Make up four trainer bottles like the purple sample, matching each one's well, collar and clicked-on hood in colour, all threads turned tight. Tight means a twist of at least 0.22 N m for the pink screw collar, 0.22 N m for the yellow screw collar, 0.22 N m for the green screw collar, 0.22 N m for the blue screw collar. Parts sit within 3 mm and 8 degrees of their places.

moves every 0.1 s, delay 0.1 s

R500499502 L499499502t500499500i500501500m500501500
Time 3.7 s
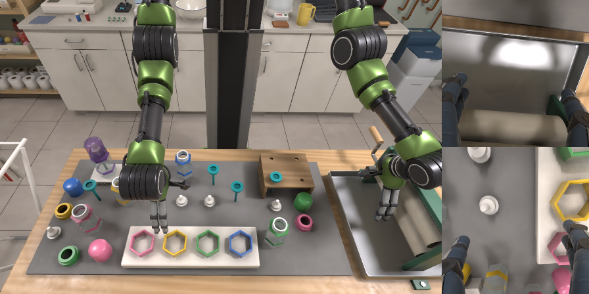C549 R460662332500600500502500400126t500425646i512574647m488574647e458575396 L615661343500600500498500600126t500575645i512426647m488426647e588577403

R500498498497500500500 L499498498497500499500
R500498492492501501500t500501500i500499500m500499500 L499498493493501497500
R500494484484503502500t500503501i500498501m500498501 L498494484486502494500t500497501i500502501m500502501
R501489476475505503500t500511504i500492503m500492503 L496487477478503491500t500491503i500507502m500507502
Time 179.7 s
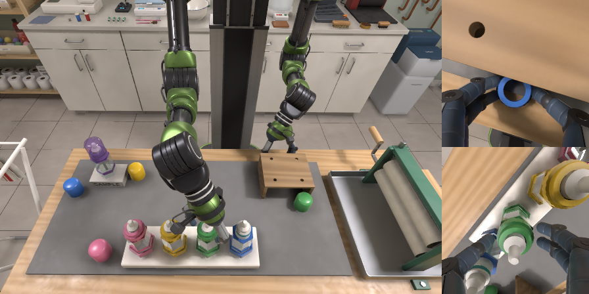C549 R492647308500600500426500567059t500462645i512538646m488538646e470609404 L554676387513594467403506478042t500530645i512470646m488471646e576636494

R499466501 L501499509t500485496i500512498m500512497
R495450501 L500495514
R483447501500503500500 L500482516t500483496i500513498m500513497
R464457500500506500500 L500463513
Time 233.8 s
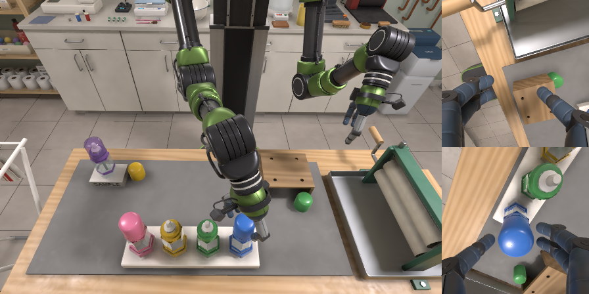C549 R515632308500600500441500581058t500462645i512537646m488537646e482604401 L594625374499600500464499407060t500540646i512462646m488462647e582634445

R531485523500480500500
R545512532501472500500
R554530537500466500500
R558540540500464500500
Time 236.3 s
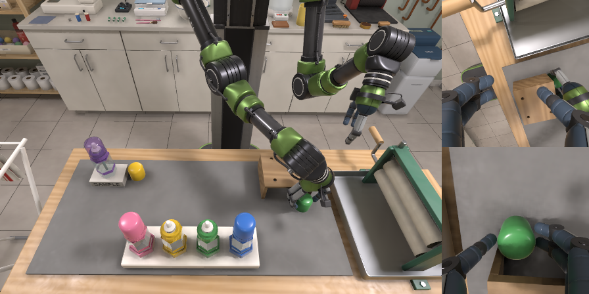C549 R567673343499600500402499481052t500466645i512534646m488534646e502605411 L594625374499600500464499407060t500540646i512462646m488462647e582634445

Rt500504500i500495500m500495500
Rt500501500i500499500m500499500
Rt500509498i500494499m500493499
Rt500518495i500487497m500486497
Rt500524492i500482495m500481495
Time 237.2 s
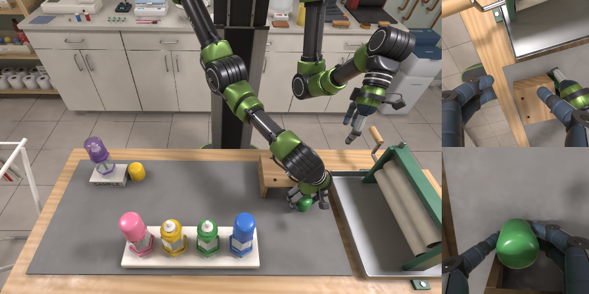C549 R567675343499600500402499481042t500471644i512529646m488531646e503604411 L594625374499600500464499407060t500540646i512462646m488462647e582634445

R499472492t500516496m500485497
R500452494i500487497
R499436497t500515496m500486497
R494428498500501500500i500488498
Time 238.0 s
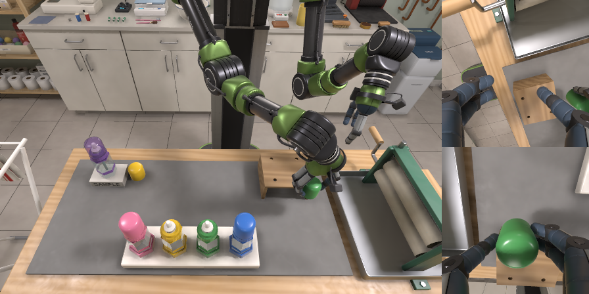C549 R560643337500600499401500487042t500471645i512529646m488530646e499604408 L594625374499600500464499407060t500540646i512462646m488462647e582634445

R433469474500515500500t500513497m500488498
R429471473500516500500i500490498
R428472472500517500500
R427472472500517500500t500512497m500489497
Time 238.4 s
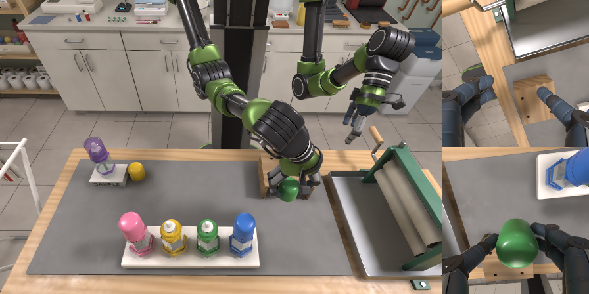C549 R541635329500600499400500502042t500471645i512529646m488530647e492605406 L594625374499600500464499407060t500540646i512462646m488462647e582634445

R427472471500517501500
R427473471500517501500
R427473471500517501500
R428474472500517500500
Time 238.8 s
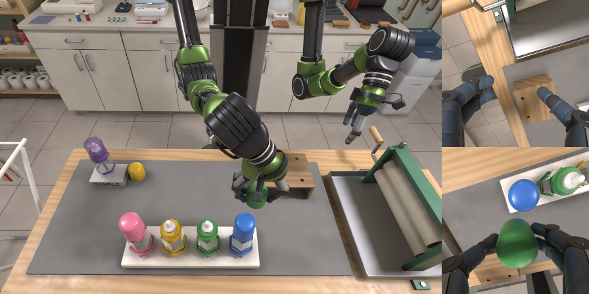C549 R519626319500600499402500520043t500470645i512529646m488530646e482604401 L594625374499600500464499407060t500540646i512462646m488462647e582634445

R430475473500517500500
R439488477500515500500
R451504482500511500500
R469526489500507500500
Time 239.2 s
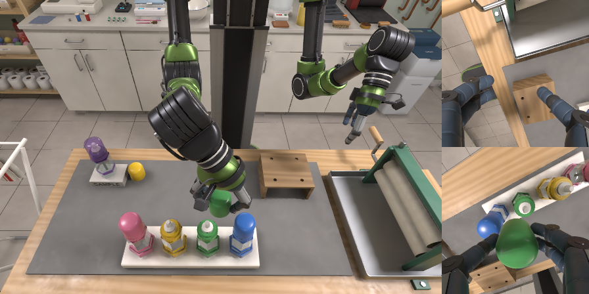C549 R498620310500600500407500537043t500470645i512529646m488530646e473599396 L594625374499600500464499407060t500540646i512462646m488462647e582634445

R484542495
R494544499
R498537500
R499523501
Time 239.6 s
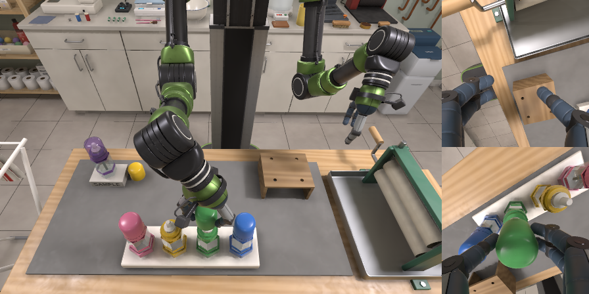C549 R492633308500600500409500541043t500470645i512529646m488530646e469602398 L594625374499600500464499407060t500540646i512462646m488462647e582634445

hold
hold
hold
hold
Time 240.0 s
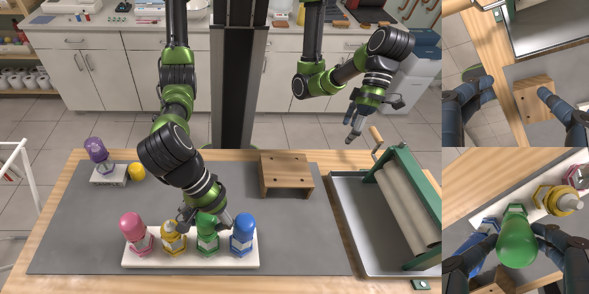C549 R492637308500600500409500541043t500470645i512529646m488530646e469603398 L594625374499600500464499407060t500540646i512462646m488462647e582634445

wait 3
R500499501
hold
hold
R500500501
R500503501
R500505501
R500506501
R500506501
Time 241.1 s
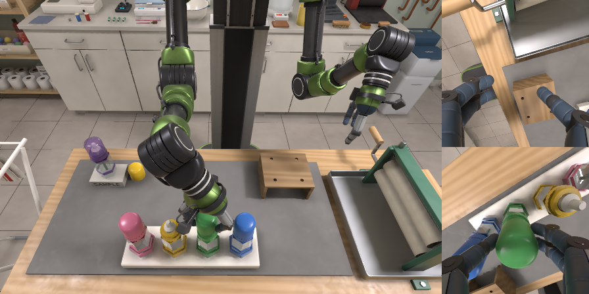C549 R493638307500600500409500541043t500470645i512529646m488530646e469603399 L594625374499600500464499407060t500540646i512462646m488462647e582634445

R500506501
R500506501
R500506501
R500506501
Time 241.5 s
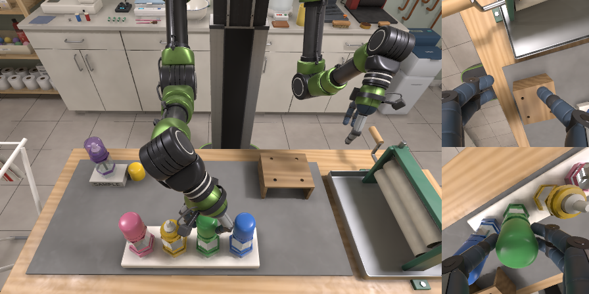C549 R493640307500600500409500541043t500470645i512529646m488530646e469604399 L594625374499600500464499407060t500540646i512462646m488462647e582634445

R499506502
R499506502
R499506502
R499507501
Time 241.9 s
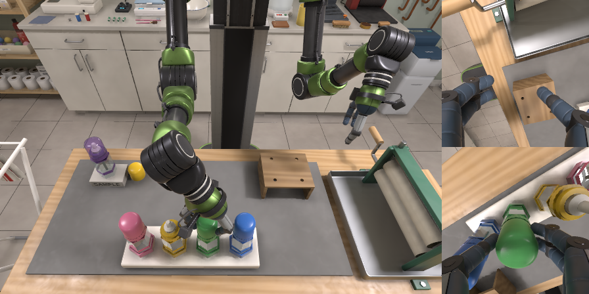C549 R493642307500600500409500541042t500470645i512529646m488530646e469604399 L594625374499600500464499407060t500540646i512462646m488462647e582634445

R499509501
R499509501
hold
R499500500500500500500t500514497i500489497m500488498
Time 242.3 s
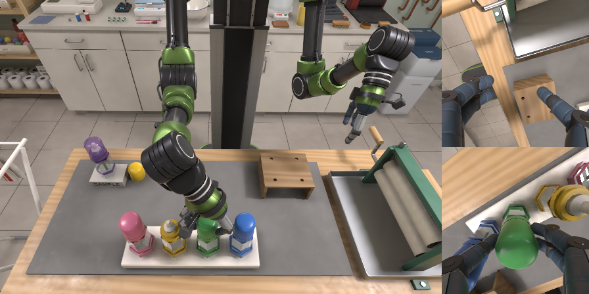C549 R493642307500600499409500541042t500470645i512529646m488530646e469604399 L594625374499600500464499407060t500540646i512462646m488462647e582634445

R500500501
hold
hold
hold
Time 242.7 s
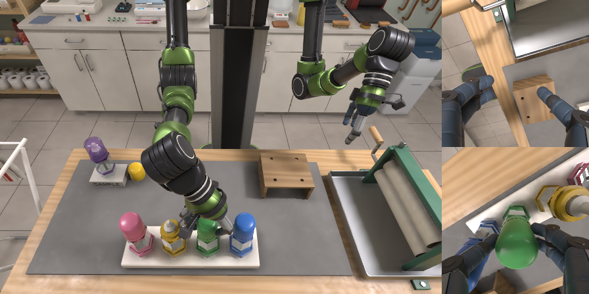C549 R493642307500600499409500541042t500471645i512529646m488530646e469604399 L594625374499600500464499407060t500540646i512462646m488462647e582634445

R499501502
R500499501
hold
hold
hold
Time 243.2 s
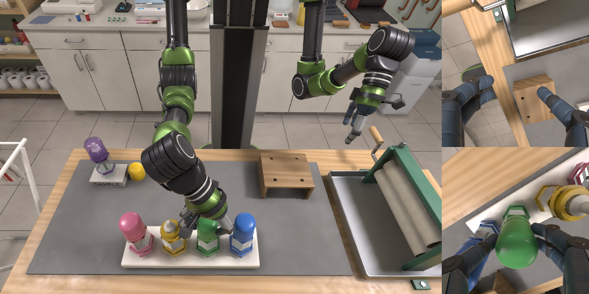C549 R493642307500600500409500541042t500470645i512529646m488530646e469604399 L594625374499600500464499407060t500540646i512462646m488462647e582634445

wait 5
Rt500507499i500494499m500493499
R499501502500500500500t500499500i500499500m500499500
Rt500499500i500502500m500502500
Rt500498500i500503500m500503500
Rt500497500i500504500m500504500
Rt500494500i500506500m500506500
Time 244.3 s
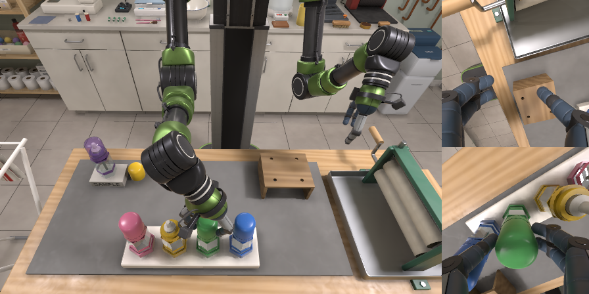C549 R493642307500600500409500541046t500468645i512531646m488532646e469604399 L594625374499600500464499407060t500540646i512462646m488462647e582634445

Rt500494500m500504500
hold
hold
hold
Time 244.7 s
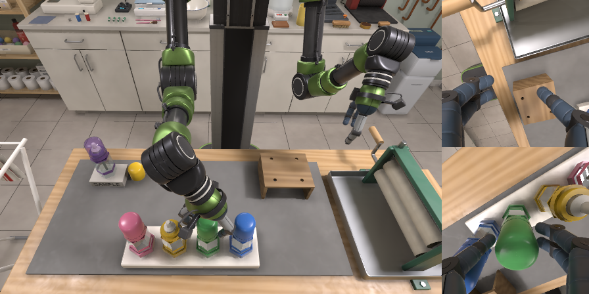C549 R493642307500600500409500541058t500462645i512537646m488537646e469604399 L594625374499600500464499407060t500540646i512462646m488462647e582634445

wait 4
R500492502
R500480502
R498465503500501500500
R495450505500502501500
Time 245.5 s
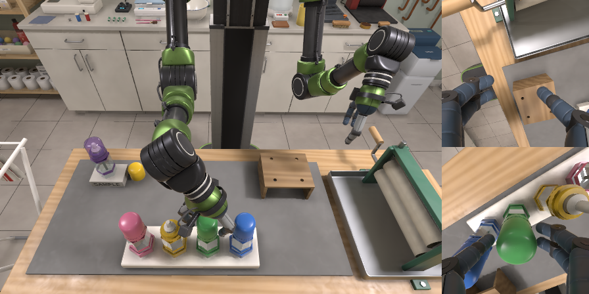C549 R493638307500600500409500541058t500462645i512537646m488537646e469604399 L594625374499600500464499407060t500540646i512462646m488462647e582634445

R486453514499507501500
R474470527497513502500
R461493541495520503500
R451512551494524504500
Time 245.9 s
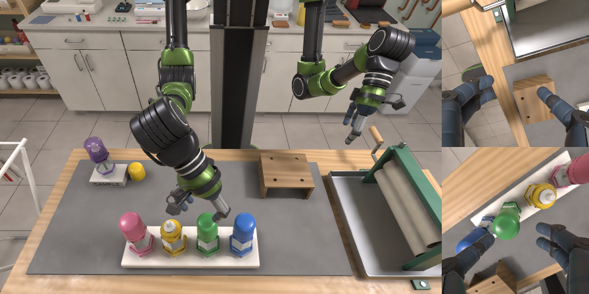C549 R486627314498600497414500552058t500462645i512537646m488537646e467608403 L594625374499600500464499407060t500540646i512462646m488462647e582634445

R446522557494527506500
R443527559494529507500
R443529560494529507500
R443530560495530508500
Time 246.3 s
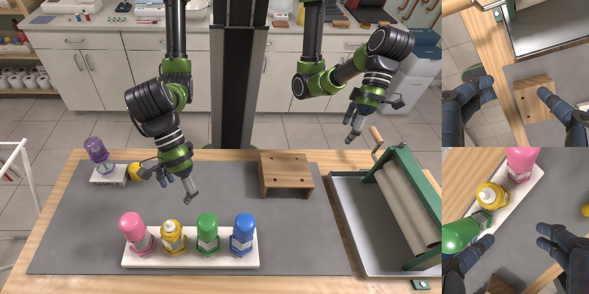C549 R468634331490599491434500575058t500462645i512537646m488537646e462625422 L593625374499600500464499407060t500540646i512462646m488462647e582634445

R443531560496530508500
R443530559496530509500
R442530559496529509500
R443530559497529509500
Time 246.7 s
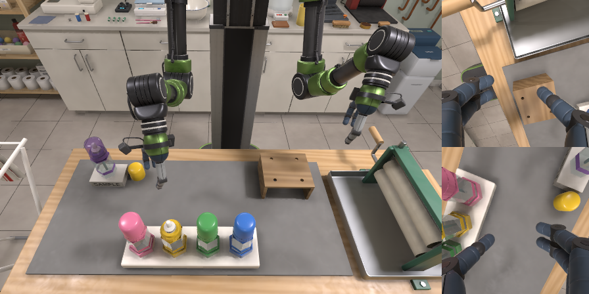C549 R450644349479597491461500592058t500462645i512537646m488537646e460634444 L593625374499600500464499407060t500540646i512462646m488462647e582634445

R444531558498529509500
R447533554499527509500
R456533545500523508500
R469531532500516506500
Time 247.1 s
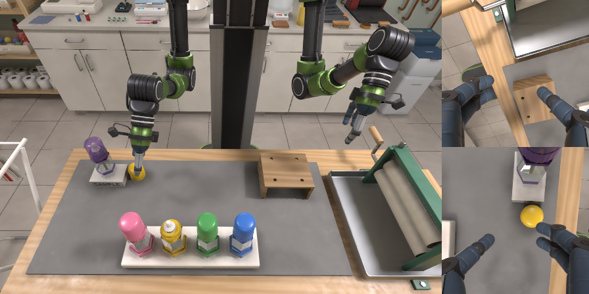C549 R435653364470595496487500599058t500462645i512537646m488537646e461638458 L593625374499600500464499407060t500540646i512462646m488462647e582634445

R482524519500509504500
R492515509
R497507504
hold
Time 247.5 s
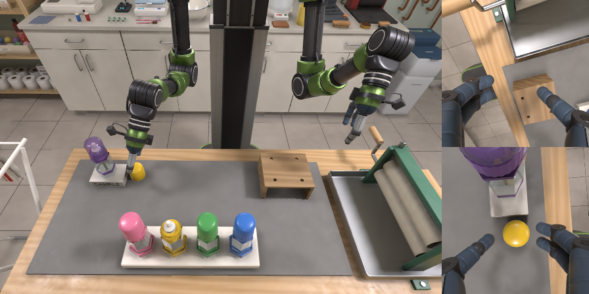C549 R428660370466594500497500600058t500462645i512537646m488537646e462638467 L593625374499600500464499407060t500540646i512462646m488462647e582634445

hold
hold
R500511500
R501523499
R501533499
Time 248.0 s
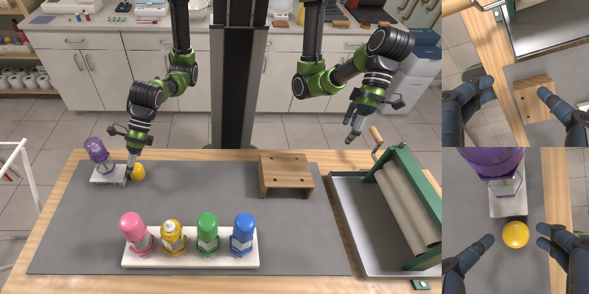C549 R428662370466594499498500600058t500462645i512537646m488537646e462638468 L593625374499600500464499407060t500540646i512462646m488462647e582634445

R500536500t500504501i500496501m500496501
R500531501t500505501i500495501
R500524501t500505500m500495500
R500514501t500505500i500495500m500495500
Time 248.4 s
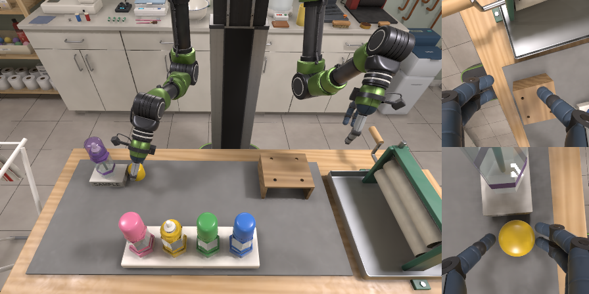C549 R428672370466594500498499600051t500465646i512533647m488534647e462639471 L593625374499600500464499407060t500540646i512462646m488462647e582634445

Rt500502500i500499500m500499500
Rt500508499i500494499m500494499
Rt500516495i500487497m500488497
Rt500524492i500481495m500481495
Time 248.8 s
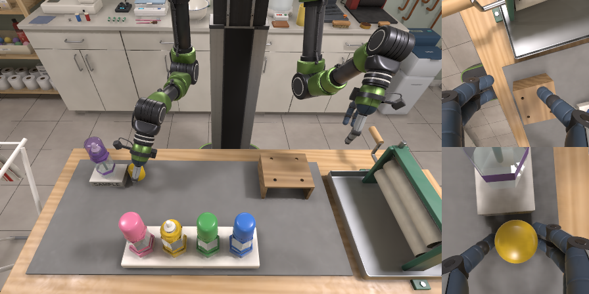C549 R428675370466594499497500600045t500469646i512531647m488531647e462639471 L593625374499600500464499407060t500540646i512462646m488462647e582634445

Rt500520494i500484496m500484496
Rt500518495m500483496
Rt500516496i500485497m500484497
R501496500t500514496i500486497m500486497
R503488497500499500500i500487497
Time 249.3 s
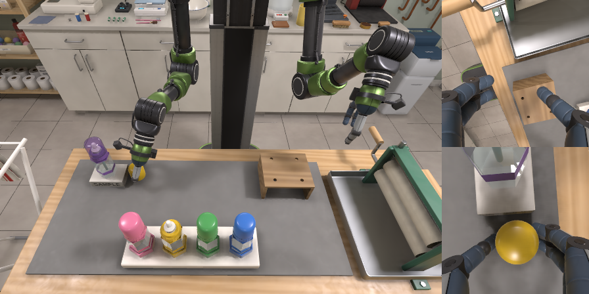C549 R429675370466594500497499600042t500471645i512530647m488531646e462639471 L593625374499600500464499407060t500540646i512462646m488462647e582634445

R508476487500495500500m500487497
R517465474500490500500t500513497i500488497
R525457462500485500500
R532455453500481500500
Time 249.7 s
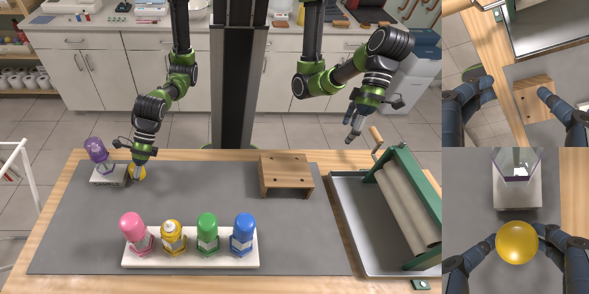C549 R432668365466594498491499600043t500471645i512530647m488531646e462638467 L593625374499600500464499407060t500540646i512462646m488462647e582634445

R535455448500479500500m500488498
R537455446500478500500
R537455445499477500500
R538455445499477499500
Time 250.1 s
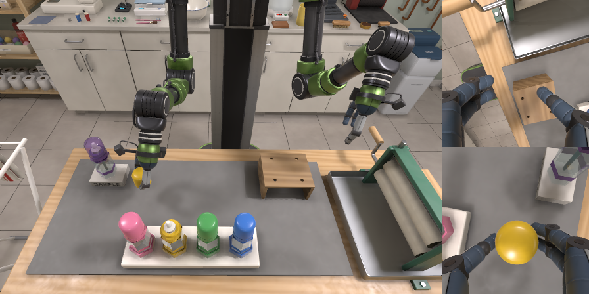C549 R444652346467594489466499594043t500471645i512530646m488530647e461635447 L593625374499600500464499407060t500540646i512462646m488462647e582634445

R538455445499477499500
R538454445500477499500
R538454445500477500500
R537454445500478500500t500512497i500489497
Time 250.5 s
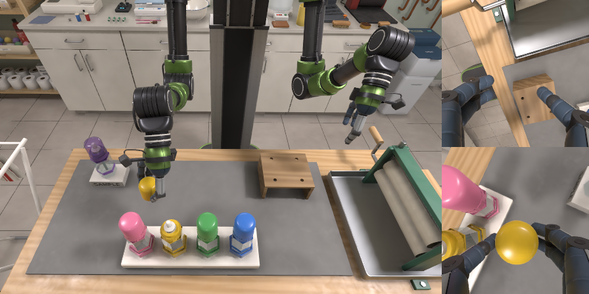C549 R457638328471594481444499583043t500471645i512530646m488530647e463628428 L593625374499600500464499407060t500540646i512462646m488462647e582634445

R536458447500478499500
R534465450499480499500
R527482459499483499500
R519506473499488499500
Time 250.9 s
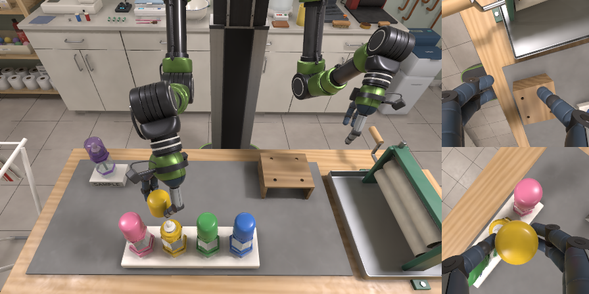C549 R468627312476594476427499568043t500470645i512529646m488530647e465617412 L594625374499600500464499407060t500540646i512462646m488462647e582634445

R510524485
R505531494
R501526499
R500516501
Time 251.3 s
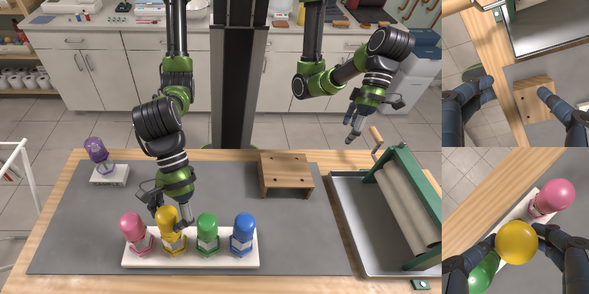C549 R471635308478594474423500564043t500470645i512529646m488530647e465617412 L593625374499600500464499407060t500540646i512462646m488462647e582634445

hold
hold
hold
hold
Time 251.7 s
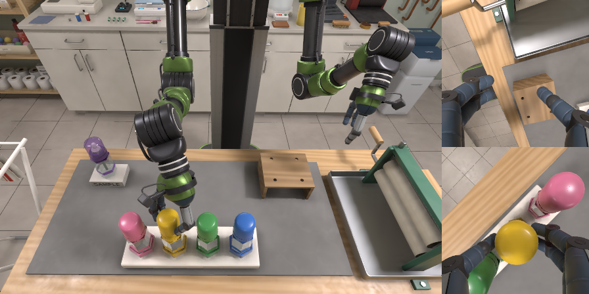C549 R471637308478594474423500564043t500470645i512529646m488530647e465618413 L594625374499600500464499407060t500540646i512462646m488462647e582634445

hold
R499500501
R499502501500499501500
R499505501
R500506501
R500506501
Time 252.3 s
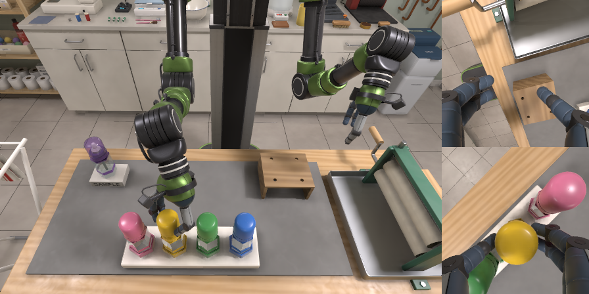C549 R470638307478594474423499563043t500470645i512529646m488530647e465618413 L594625374499600500464499407060t500540646i512462646m488462647e582634445

R500506502
R500506502
R500507501
R499507501
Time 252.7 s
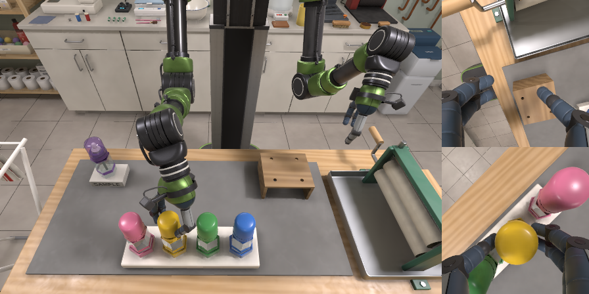C549 R470641308478594474423499563043t500470645i512529646m488530647e465619414 L594625374499600500464499407060t500540646i512462646m488462647e582634445

R499507501
R499506501
R500507501
R500508501
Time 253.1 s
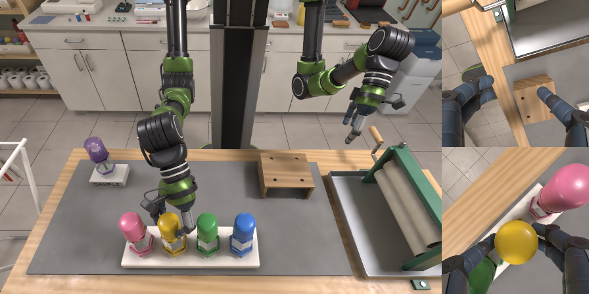C549 R470642307478594473423500563043t500470645i512529646m488530646e465619415 L594625374499600500464499407060t500540646i512462646m488462647e582634445

hold
hold
R499500500500500500500
Rt500514497i500489498m500487497
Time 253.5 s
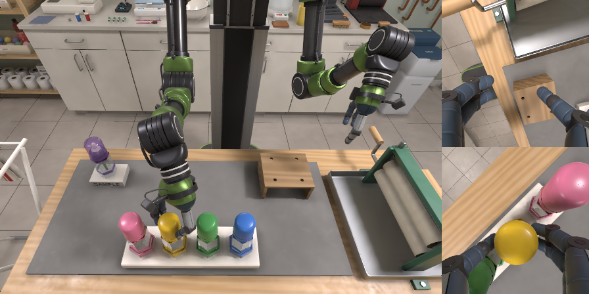C549 R470642308477594473423499563043t500470645i512529646m488530646e465619415 L594625374499600500464499407060t500540646i512462646m488462647e582634445

hold
hold
hold
hold
R500499501
